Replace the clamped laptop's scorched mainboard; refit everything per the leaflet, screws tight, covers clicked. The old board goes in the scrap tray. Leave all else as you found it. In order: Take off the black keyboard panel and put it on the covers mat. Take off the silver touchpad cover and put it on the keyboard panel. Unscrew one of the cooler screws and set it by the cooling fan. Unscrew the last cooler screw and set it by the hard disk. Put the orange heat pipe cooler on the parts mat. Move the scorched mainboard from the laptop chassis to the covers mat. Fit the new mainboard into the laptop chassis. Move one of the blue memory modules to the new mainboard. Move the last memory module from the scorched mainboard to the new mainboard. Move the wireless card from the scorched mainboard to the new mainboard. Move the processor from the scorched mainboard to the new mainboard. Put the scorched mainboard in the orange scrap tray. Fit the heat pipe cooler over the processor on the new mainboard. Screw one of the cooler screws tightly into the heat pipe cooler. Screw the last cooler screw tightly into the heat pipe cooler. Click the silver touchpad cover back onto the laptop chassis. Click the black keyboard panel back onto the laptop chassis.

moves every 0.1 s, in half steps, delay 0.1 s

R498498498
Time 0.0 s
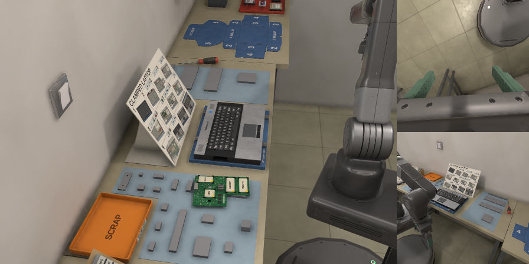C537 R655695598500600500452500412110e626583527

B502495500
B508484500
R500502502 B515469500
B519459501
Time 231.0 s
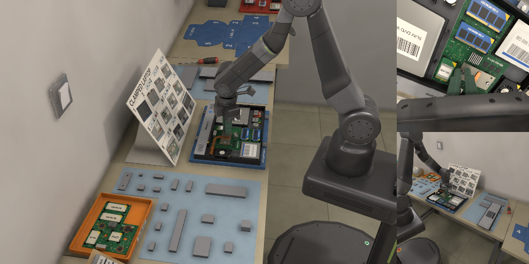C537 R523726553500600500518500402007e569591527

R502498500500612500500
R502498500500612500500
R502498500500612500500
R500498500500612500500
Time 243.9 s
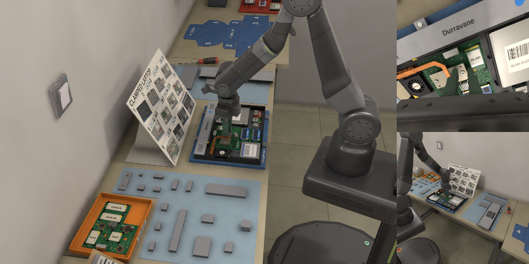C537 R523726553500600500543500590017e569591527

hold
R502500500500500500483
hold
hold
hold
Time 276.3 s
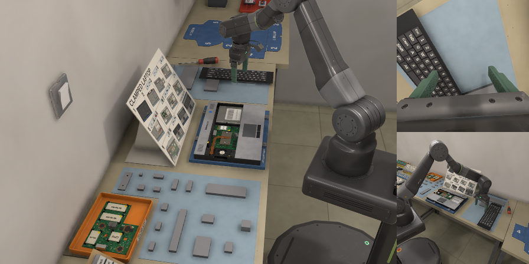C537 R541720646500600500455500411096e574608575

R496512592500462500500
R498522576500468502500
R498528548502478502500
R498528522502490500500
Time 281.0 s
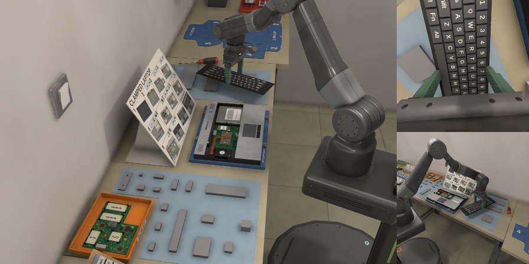C537 R534718635500600500441500419087e572606569

R484496392500544500500
R484496392500544500500
R482496392500544500500
R482498392498544500500
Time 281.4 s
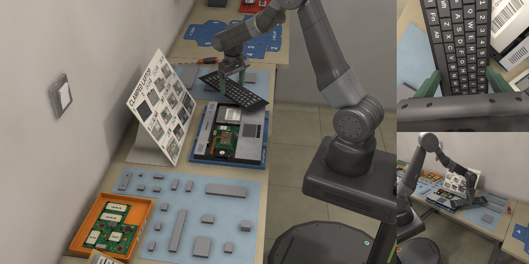C537 R530718612500600501418501443087e572598556

R484498394498544500500
R484498394500546502500
R484498394500546502500
R484498394498544500500
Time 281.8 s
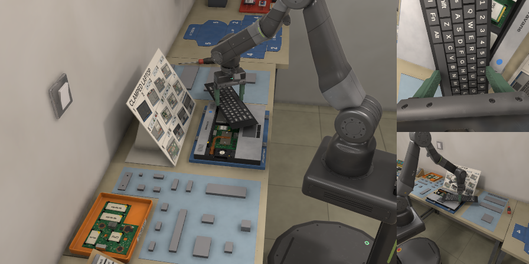C537 R527718589500600500403500474087e573593543

R484498396498542500500
R486502404500540500500
R490506418500534500500
R494512448498522500500
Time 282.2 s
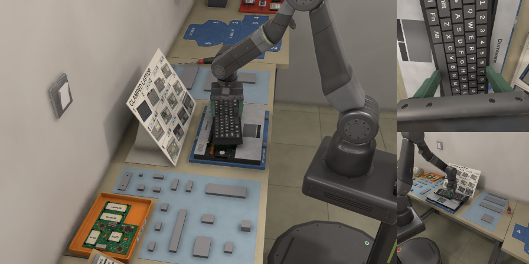C537 R523718566500600500400500506087e573590532

R496516474498512502500
R500512492
R502502498
hold
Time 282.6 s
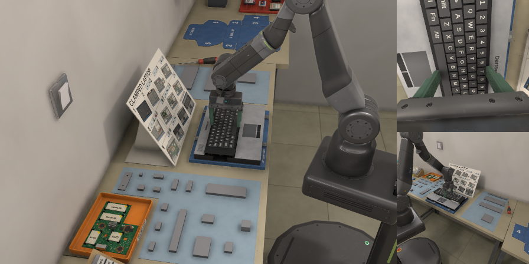C537 R522721559500600500401500517087e571590529

hold
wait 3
R502500502
hold
hold
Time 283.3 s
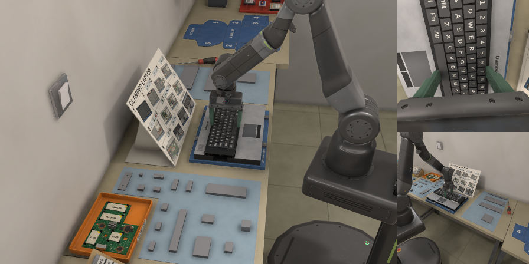C537 R522722559500600500401500517087e571590529

hold
R502502500
R504506500
R504508500
R502506500
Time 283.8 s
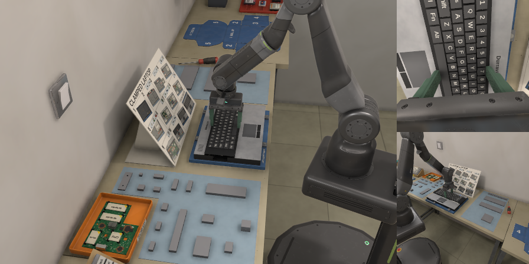C537 R522723559500600500401500517087e571591529

R502504500
hold
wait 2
R502506500
R502512500
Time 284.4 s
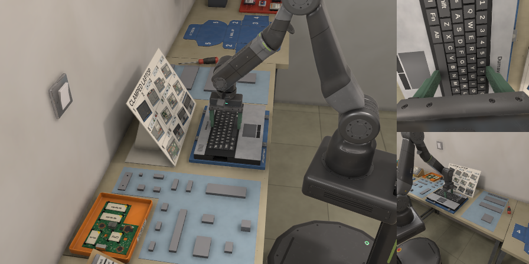C537 R522724559500600500401500517087e570591530

R502520500
R502526500
R502528500
R502526500
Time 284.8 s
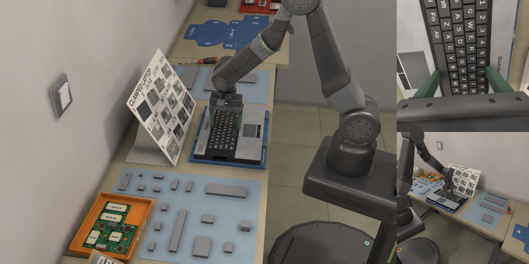C537 R522724559500600500401500517087e569592530

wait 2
R502518500
R502512500
R502504500
R502498500
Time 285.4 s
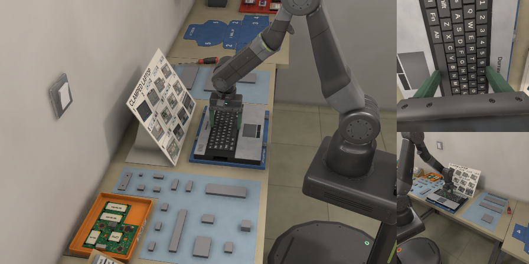C537 R522724559500600500401500517087e569592530

R502496500
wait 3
R502498500500500500510
R502498500500500500507
hold
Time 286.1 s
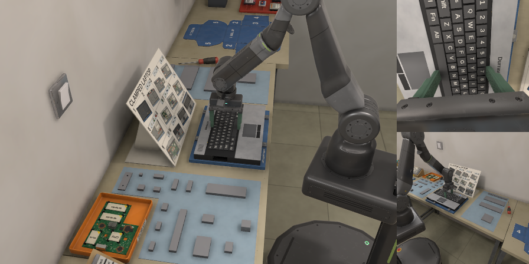C537 R522724559500600500401500517087e569591530

hold
hold
hold
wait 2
R502484500
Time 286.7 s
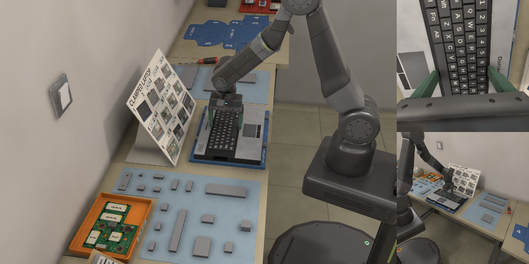C537 R522724559500600500401500517094e570591530

R504466500
R512440498
R522422496500500500517
R534418494
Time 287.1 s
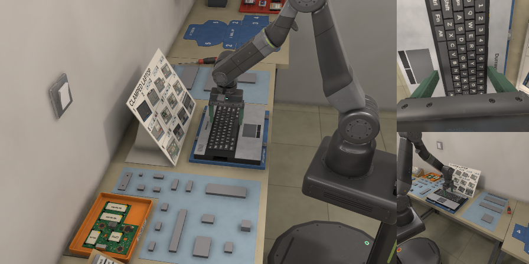C537 R523717559500600500401500517094e575588528

R542426492
R538442492
R526462494
R512482498
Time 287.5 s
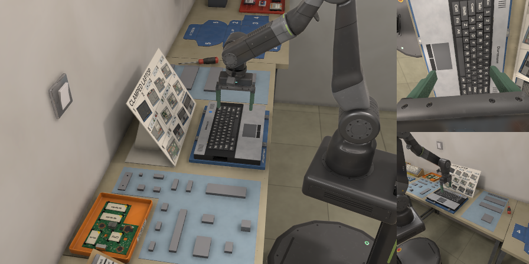C537 R531701558500600500401500517110e591582524

hold
hold
hold
hold
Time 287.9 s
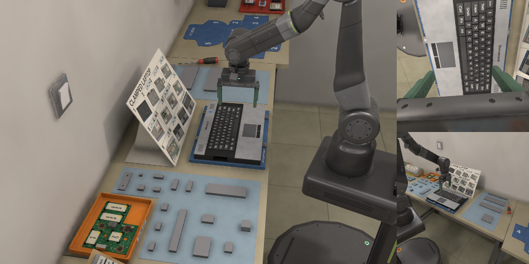C537 R532699558500600500401500517110e594581523

hold
hold
hold
hold
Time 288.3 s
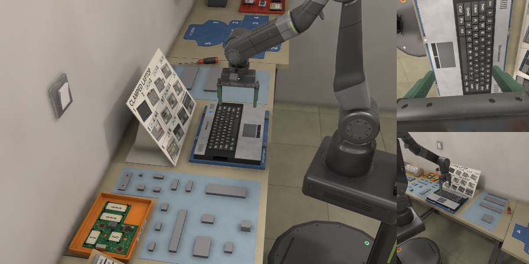C537 R532699558500600500401500517110e594581523

hold
hold
hold
hold
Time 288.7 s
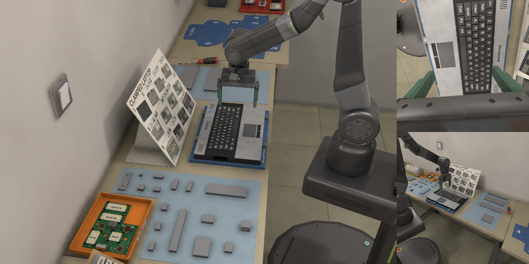C537 R532699558500600500401500517110e594581523

done
